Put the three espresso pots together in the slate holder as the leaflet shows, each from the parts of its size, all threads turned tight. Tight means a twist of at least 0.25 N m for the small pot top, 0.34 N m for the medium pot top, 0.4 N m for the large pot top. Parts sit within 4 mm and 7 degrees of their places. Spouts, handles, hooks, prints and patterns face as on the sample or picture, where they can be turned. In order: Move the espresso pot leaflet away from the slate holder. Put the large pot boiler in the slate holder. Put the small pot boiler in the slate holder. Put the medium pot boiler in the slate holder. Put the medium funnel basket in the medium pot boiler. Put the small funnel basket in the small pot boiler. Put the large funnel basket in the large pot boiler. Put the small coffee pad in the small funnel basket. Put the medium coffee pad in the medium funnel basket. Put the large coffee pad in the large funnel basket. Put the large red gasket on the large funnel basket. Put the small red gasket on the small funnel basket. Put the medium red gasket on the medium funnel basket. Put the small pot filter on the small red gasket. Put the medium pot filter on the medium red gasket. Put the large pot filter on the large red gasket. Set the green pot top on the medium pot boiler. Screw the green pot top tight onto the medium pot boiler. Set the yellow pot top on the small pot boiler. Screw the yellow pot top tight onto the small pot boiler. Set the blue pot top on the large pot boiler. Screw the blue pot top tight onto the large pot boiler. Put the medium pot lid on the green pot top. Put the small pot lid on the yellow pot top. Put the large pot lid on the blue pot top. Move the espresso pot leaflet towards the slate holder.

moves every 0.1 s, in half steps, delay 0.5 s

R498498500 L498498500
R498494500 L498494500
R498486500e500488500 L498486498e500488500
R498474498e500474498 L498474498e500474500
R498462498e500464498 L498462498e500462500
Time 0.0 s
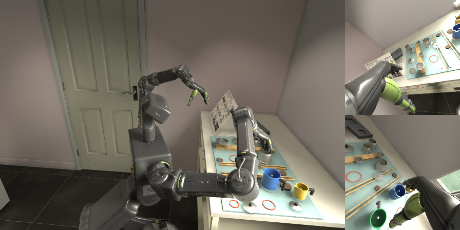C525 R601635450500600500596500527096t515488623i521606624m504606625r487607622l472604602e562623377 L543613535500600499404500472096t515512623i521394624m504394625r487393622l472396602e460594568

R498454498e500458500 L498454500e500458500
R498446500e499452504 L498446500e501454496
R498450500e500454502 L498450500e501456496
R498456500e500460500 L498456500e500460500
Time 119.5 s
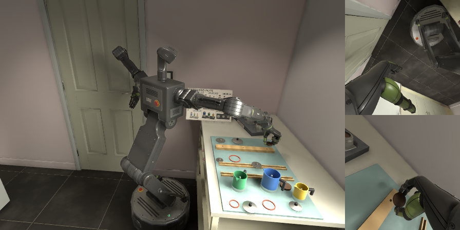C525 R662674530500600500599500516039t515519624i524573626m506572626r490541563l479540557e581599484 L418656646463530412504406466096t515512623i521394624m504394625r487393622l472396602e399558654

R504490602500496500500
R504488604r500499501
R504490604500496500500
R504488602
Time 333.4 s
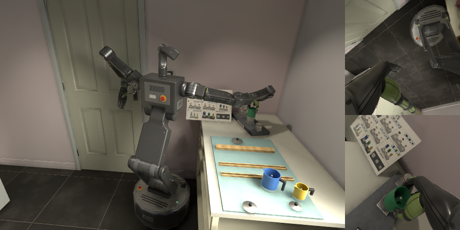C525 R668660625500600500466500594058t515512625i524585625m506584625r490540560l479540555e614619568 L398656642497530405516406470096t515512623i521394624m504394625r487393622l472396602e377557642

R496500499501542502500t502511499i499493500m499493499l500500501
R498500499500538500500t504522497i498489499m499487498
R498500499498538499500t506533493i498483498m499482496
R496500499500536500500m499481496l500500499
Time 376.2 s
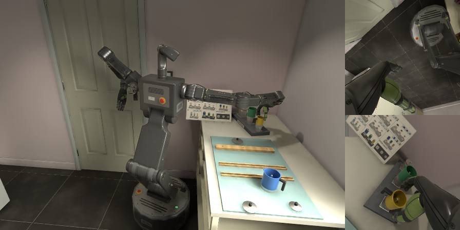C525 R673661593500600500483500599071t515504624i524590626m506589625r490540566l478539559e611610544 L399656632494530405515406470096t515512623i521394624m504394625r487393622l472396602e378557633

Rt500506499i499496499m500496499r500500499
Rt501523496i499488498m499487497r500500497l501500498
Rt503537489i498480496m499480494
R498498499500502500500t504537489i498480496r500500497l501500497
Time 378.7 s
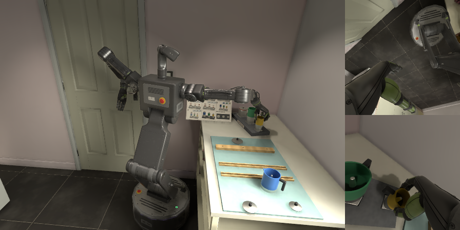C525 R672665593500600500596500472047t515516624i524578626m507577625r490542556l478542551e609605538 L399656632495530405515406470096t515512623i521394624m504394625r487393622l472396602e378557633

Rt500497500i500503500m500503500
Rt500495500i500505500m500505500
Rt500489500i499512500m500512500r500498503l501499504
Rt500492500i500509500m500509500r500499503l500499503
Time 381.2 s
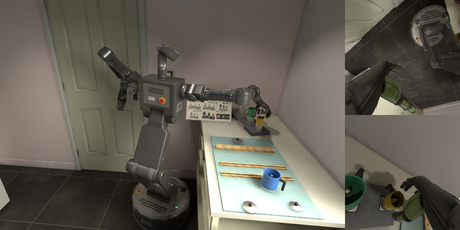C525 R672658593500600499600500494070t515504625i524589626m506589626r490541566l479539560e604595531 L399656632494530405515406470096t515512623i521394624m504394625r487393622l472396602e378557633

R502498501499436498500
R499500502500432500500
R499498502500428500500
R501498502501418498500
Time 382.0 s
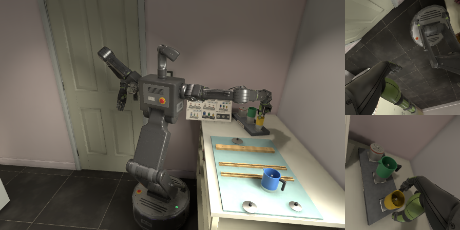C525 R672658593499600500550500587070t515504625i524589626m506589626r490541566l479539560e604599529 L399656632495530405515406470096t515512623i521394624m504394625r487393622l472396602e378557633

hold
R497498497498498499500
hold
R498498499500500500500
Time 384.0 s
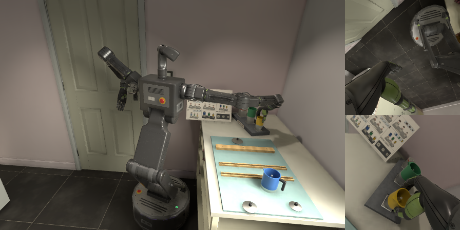C525 R673665593500600500483500599046t516519624i523580626m506580625r490541563l479539557e611611545 L399656632495530405515406470096t515512623i521394624m504394625r487393622l472396602e378557633

R496498499500552500500t501512498i499494499m500490498r500501497l500501498
R496498499500540500500t503511498m500490498l500501498
R498498499500536500500t504515497i499493499m500489498r499501498e488486476
R499498498500538500500t506522496i498490499m500486497r499501499l500501499
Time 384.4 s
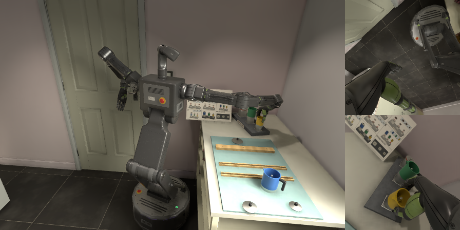C525 R673665593500600500496500600046t515517624i524578625m506578625r490541560l479540555e609607538 L399656632494530405515406470096t515512623i521394624m504394625r487393622l472396602e378557633

R496498499500538500500t507529493i498486498m499482495
R496498499498534501500t507531492r500501499
R496498501499530502500t507529492
R494498500500530500500t508528493
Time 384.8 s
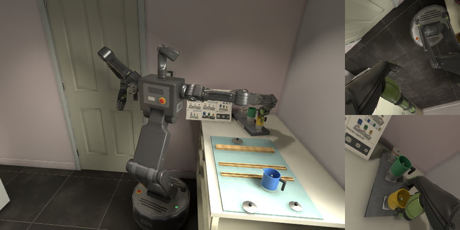C525 R672665593500600500530500595047t512516624i524578625m506579625r491541557l479541552e605601531 L399656632495530405515406470096t515512623i521394624m504394625r487393622l472396602e378557633

R494498500498528499500t511526494i497487498m500483496r500501500
R496498501498524499500t514523495i497489498m500484496
Rt515520496i497491498m499485496
R498498499499508502500t516518497i497493499m499486497
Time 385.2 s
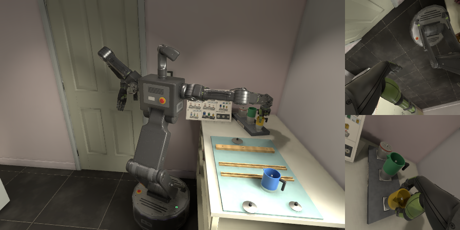C525 R672665593500600500554500584046t511517624i525578625m506579625r490542556l478542551e603597528 L399656632494530405515406470096t515512623i521394624m504394625r487393622l472396602e378557633

Rt514517497
Rt513519497i497490499m499486497
Rt510523495i497488498m499485496
R496498501500506500500t511530492i497484497m499482495
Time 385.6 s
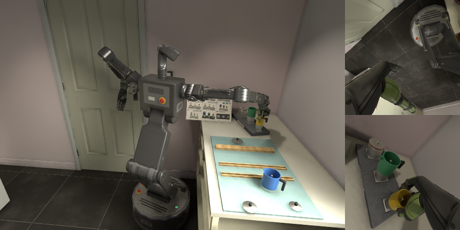C525 R672665593501600500567499574046t508517624i525577625m507579626r490543556l478542551e602595527 L399656632494530405515406470096t515512623i521394624m504394625r487393622l472396602e378557633

R498498501500510500500t511532491i498483497m499482494
R498498501500514500500m499481494
R499498504500514500500
R499498502500512500500t514531492i497485498m499482495
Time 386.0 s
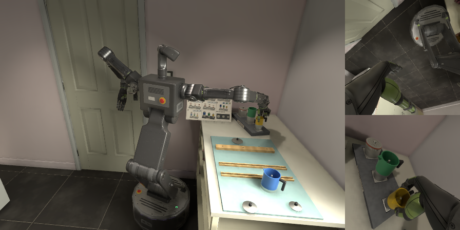C525 R672665593500600500568500573047t514517624i524579625m507578626r490543556l478542551e602595528 L399656632494530405515406470096t515512623i521394624m504394625r487393622l472396602e378557633

Rt515529493i497486498m499483495
Rt516527493i497488498m499484495
Rt516525494i498489498m499485496
Rt516524494
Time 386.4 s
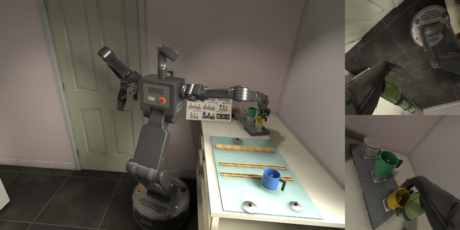C525 R672665593500600501572499569046t512517624i524578625m507578625r490543556l478542551e602594528 L399656632494530405515406470096t515512623i521394624m504394625r487393622l472396602e378557633

R500498500498506499500t508528493i498487498m499484495
R502498501499508502500t507530492m499483495
R502498501500508500500t507531492i498486498m499482495
R504498499500508500500
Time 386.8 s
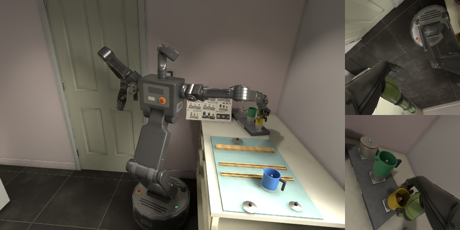C525 R672665594500600501574499568046t515516624i523578625m507578626r490543556l478542551e602593528 L399656632494530405515406470096t515512623i521394624m504394625r487393622l472396602e378557633

R502498501500508500500
R502498501t508530492
hold
Rt508529493i498488498m499483495
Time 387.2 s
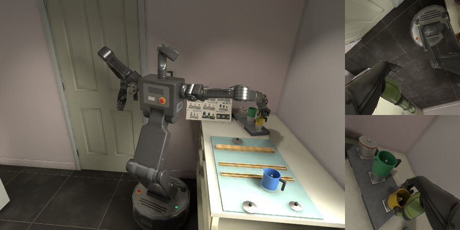C525 R672665594500600500575500566046t518516624i524577625m506578626r490543556l478542551e603594528 L399656632495530405515406470096t515512623i521394624m504394625r487393622l472396602e378557633

hold
hold
hold
R502496499
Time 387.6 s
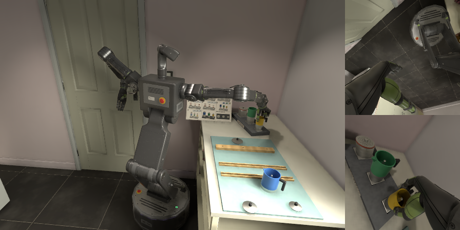C525 R672665594500600500577500564046t517516624i524577625m507578626r490543556l478542551e603594528 L399656632495530405515406470096t515512623i521394624m504394625r487393622l472396602e378557633

Rt507528493
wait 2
R502496501501508498500
R501496502501512498500
R501496502500514500500
R502496501500514500500
R502496501501510498500
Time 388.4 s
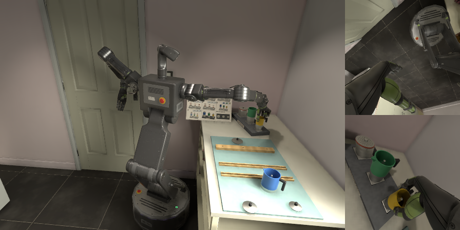C525 R673665594499600500577500564046t517516624i524577625m507578626r490543556l478542551e603594528 L399656632495530405515406470096t515512623i521394624m504394625r487393622l472396602e378557633

Rt510528493i498489498
Rt511528493
hold
Rt509521496i498492499m499487496
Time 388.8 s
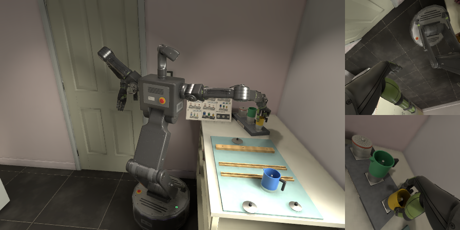C525 R673665594499600500581501559046t514516624i524577625m507578626r490543556l478542551e603593529 L399656632495530405515406470096t515512623i521394624m504394625r487393622l472396602e378557633

R501496498501496498500t503507499i499497500m499495499
R499496496501488498500t500499500i500501500m500501500
R498496493500484500500t500497500i500503500m500503500
R496498493500482500500t499496500i500505500m500505500
Rt500488500i500514500m500513499r500498503l501498502
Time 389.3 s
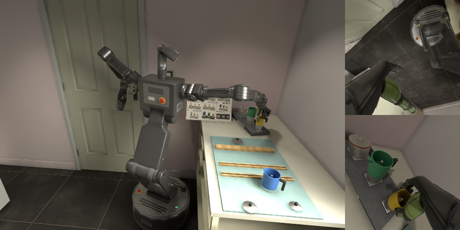C525 R673665594500600500581500558047t514516624i524576625m507578626r490543556l478542551e603593529 L399656632495530405515406470096t515512623i521394624m504394625r487393622l472396602e378557633

R498498499500496500500t500490500i499514500m499513499r500497504l500499503
R498494501500494500500t501494500i499508500r500498507l501498506
R498488501500488500500t501499500i500499500m499501500l500499504
R499480502498482499500t501501500m500496500r500499503l500500503
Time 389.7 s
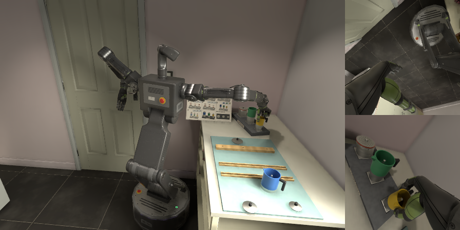C525 R673665593500600500574500568054t514513624i524581625m507582626r490543556l478542551e602594528 L399656632494530405515406470096t515512623i521394624m504394625r487393622l472396602e378557633

R499472502498478499500i500497500r500500502l500500502
R499468502500478500500r500500502
R498468501500482500500m500499500
R498480501500490500500r500500501l500500501
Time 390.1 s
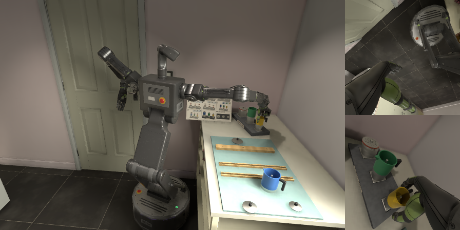C525 R672664593500600500569500572075t515503624i523592626m506594625r490540563l479539557e602594527 L399656632494530405515406470096t515512623i521394624m504394625r487393622l472396602e378557633

Rr500500501
hold
hold
hold
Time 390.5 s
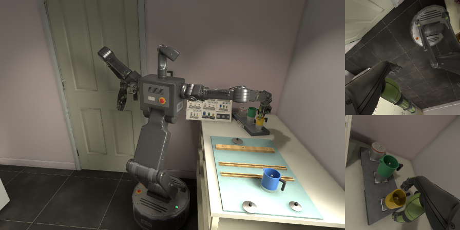C525 R672658593500600500557500582071t515504624i523589626m506590625r490540565l478539559e602595527 L399656632494530405515406470096t515512623i521394624m504394625r487393622l472396602e378557633

hold
hold
R498500501
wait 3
R498480499500502500500t500488500i500512500m500512500
R499464496500506500500t500487500i500510501
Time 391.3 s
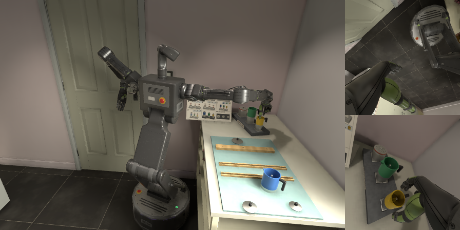C525 R672658593500600500556500583070t515504624i523589626m506590625r490540566l478540559e602595527 L399656632495530405515406470096t515512623i521394624m504394625r487393622l472396602e378557633

R501468488500516500500i500509500m500510500
R501482480500526500500
R502492476500532500500
R503496474500534500500
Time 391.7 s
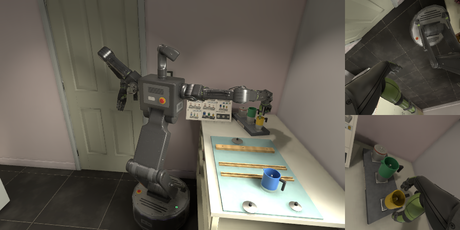C525 R672656592500600500557500582077t515501625i524593626m506593626r490540566l478540559e602595527 L399656632494530405515406470096t515512623i521394624m504394625r487393622l472396602e378557633

R503498474500536500500i500502499
R503498472500536500500
R503498472500536500500
R503498472500536500500
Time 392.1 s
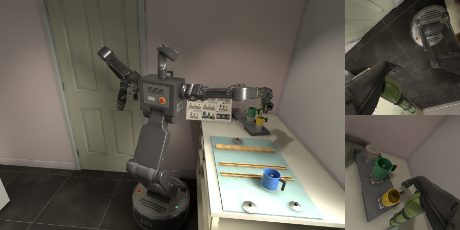C525 R673652588500600500570500571095t515491624i523600626m506602626r490540566l478540559e599590524 L399656632494530405515406470096t515512623i521394624m504394625r487393622l472396602e378557633

R503498472500536500500e492466508
R503498472500536500500e493466511
R501498473500536500500
R503498474500536500500
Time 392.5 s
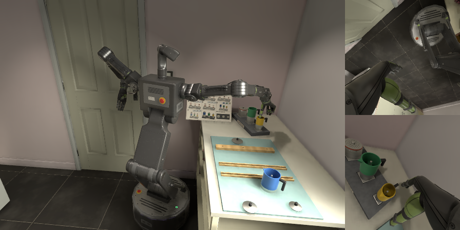C525 R674652582500600500587500549094t515491624i523598627m506602626r490540566l478540559e596583523 L399656632494530405515406470096t515512623i521394624m504394625r487393622l472396602e378557633

R503500472499536502500
R503500472499536502500
R503498472500536500500
R503498472500536500500
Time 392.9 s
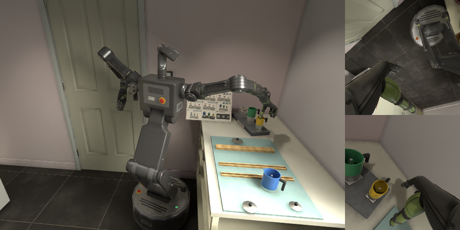C525 R674652575500600500597499524094t515491624i523598627m506602626r490540566l478540559e595577525 L399656632494530405515406470096t515512623i521394624m504394625r487393622l472396602e378557633

R503498472500536500500
R503498472498536499500
R503498472498534499500
R503498472499534502500
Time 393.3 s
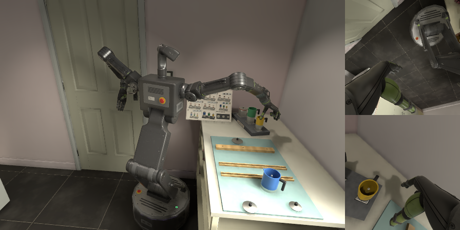C525 R675652568500600500600500496094t515491624i523598627m506602626r490540566l478540559e594574527 L399656632495530405515406470096t515512623i521394624m504394625r487393622l472396602e378557633

R503498472499536502500
R505498472500536500500
R503500472500536500500
R503498472500536500500
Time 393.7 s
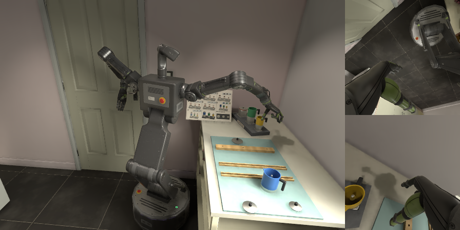C525 R676652562501600500595499470094t515491624i523598627m506602626r490540566l478540559e595573529 L399656632495530405515406470096t515512623i521394624m504394625r487393622l472396602e378557633

R503498472498536499500
R503498472498534501500
R503498472499534502500
R503498472500536500500
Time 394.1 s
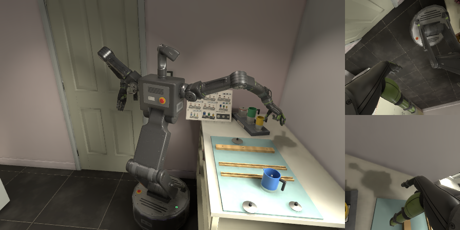C525 R677652555500600501583500445094t515491624i523598627m506602626r490540566l478540559e597574530 L399656632495530405515406470096t515512623i521394624m504394625r487393622l472396602e378557633

R503498472500536500500e512508516
R503498472500536500500e512510516
R503498472498536499500
R503496472498534499500
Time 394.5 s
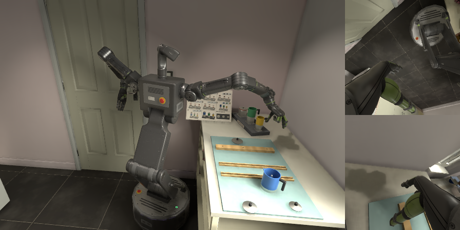C525 R678652549500600500565500424094t515491624i523598627m506602626r490540566l478540559e599576532 L399656632495530405515406470096t515512623i521394624m504394625r487393622l472396602e378557633

R503498472500534500500
R504498470500536500500
R503498472500536500500
R505496472500534500500
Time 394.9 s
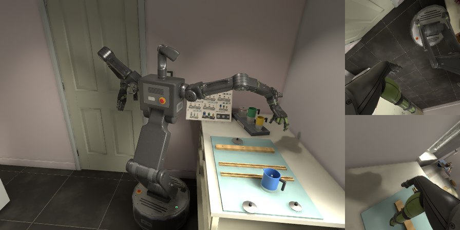C525 R679652542500600500542500409094t515491624i523598627m506602626r490540566l478540559e602579535 L399656632495530405515406470096t515512623i521394624m504394625r487393622l472396602e378557633

R503496474498534499500
R502498476498532499500
R501498482500524500500
R499498487500514500500
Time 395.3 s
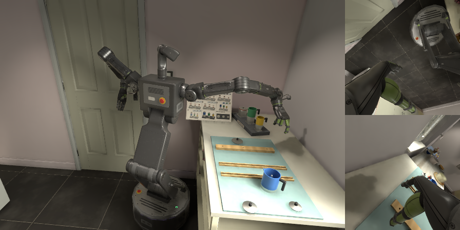C525 R680652535500600501516501401094t515491624i523598627m506602626r490540566l478540559e605585537 L399656632495530405515406470096t515512623i521394624m504394625r487393622l472396602e378557633

R500498494500506500500
R498498499
hold
R499496502498500499500
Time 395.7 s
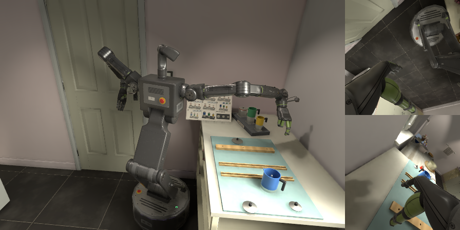C525 R681652530500600500493500400094t515491624i523598627m506602626r490540566l478540559e608592540 L399656632495530405515406470096t515512623i521394624m504394625r487393622l472396602e378557633

hold
hold
hold
hold
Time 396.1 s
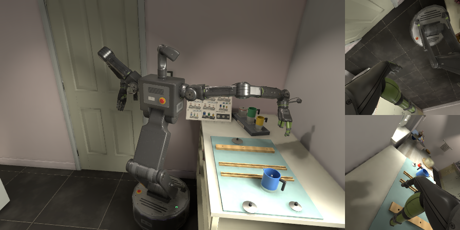C525 R681652529500600501490501400094t515491624i523598627m506602626r490540566l478540559e609593540 L399656632495530405515406470096t515512623i521394624m504394625r487393622l472396602e378557633

R497496503
R497494503
hold
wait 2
B497501496
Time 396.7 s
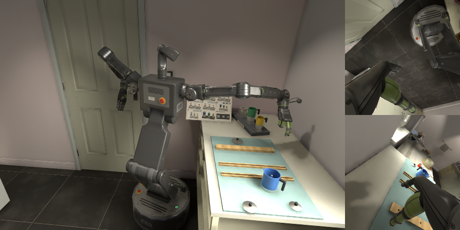C525 R681652529500600500490500400094t515491624i523598627m506602626r490540566l478540559e609593541 L399656632494530405515406470096t515512623i521394624m504394625r487393622l472396602e378557633

B490503483
B479506466
B469508451
B463510441
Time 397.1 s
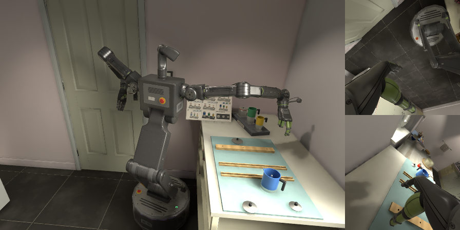C525 R681651529500600500490500400094t515491624i523598627m506602626r490540566l478540559e609593541 L399656632494530405515406470096t515512623i521394624m504394625r487393622l472396602e378557633

B460512436
B460512436
R497498508500500500500 B465511443
R500498508 B472508454
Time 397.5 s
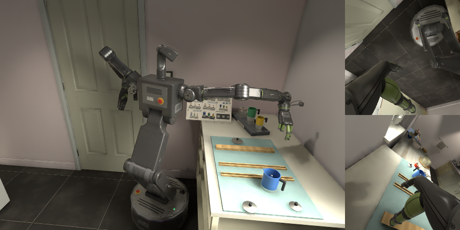C525 R670652506500600499481499402094t515491624i523598627m506602626r490540566l478540559e598592523 L399656634486529406513406469096t515512623i521394624m504394625r487393622l472396602e377557636

B481505469
B492502486
hold
hold
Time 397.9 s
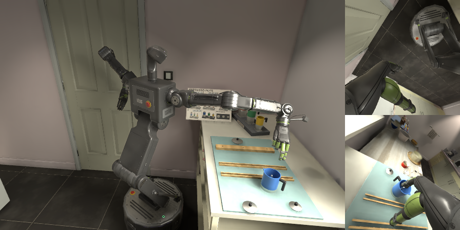C525 R638651457500600500463501407094t515491624i523598627m506602626r490540566l478540559e572592489 L395656635468530410506406466096t515512623i521394624m504394625r487393622l472396602e376557643

hold
hold
hold
hold
